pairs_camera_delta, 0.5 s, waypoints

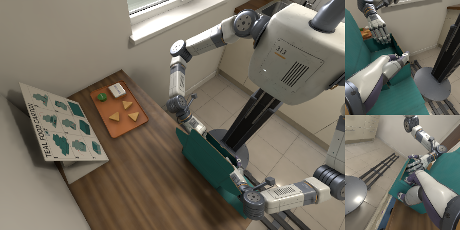R 138 105 889, 18 58 79, 71 48 -51, 4, tips 16 39 123, 20 58 125, 4 57 124, -12 57 121, -27 57 109. L 291 265 820, 31 18 93, 61 72 -35, 9, tips 69 -87 87, 29 -108 120, 6 -115 127, -18 -108 122, -41 -92 105. Base. Camera 1724, 4 -54 -84

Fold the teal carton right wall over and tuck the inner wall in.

R: position x=+0 y=+0 z=-2 rotation rx=+18.0 ry=+9.0 rz=-2.8 grip=-4 thumb thumb_x=+0 thumb_y=+10 thumb_z=-3 index index_x=+0 index_y=-11 index_z=-4 middle middle_x=+0 middle_y=-1 middle_z=-1 ring ring_x=+0 ring_y=+0 ring_z=+0 little little_x=+0 little_y=+1 little_z=+0 | L: position x=+2 y=-1 z=+0 rotation rx=-0.5 ry=-0.6 rz=+0.5 grip=-2 thumb thumb_x=-7 thumb_y=-2 thumb_z=+3 middle middle_x=+0 middle_y=+0 middle_z=+0 ring ring_x=+0 ring_y=+1 ring_z=+0 little little_x=+0 little_y=+0 little_z=+0 | base forward=+0 left=+0 turn_left=+0.0
